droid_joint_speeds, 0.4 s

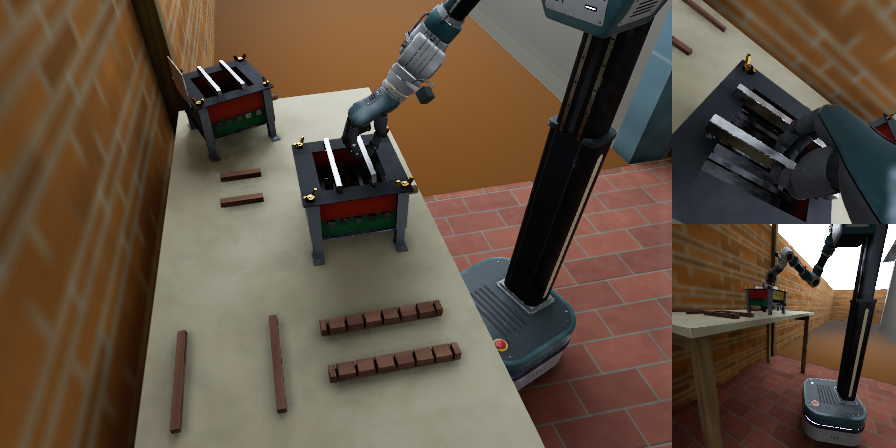R joints 21 29 -40 119 0 -97 64, 492 -116 1002, 5 -1 -100, 93 -37 5, 7, tips 15 40 124, 23 62 125, 6 63 125, -10 42 56, -22 42 51. Torso joints 864. Base. Camera 963 609 1594, -34 -65 -68, -86 51 -4

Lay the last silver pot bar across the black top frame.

[-0.05, 0.00, -0.02, -0.06, -0.04, 0.09, 0.03, 1.00, 0.000, 0.000, 0.000, 0.000, 0.000, 0.000, 0.000, 0.000, 0.000, 0.000, 0.000, 0.000, 0.000, 0.000, 0.000, 0.000, 0.000, 0.000, 0.000]
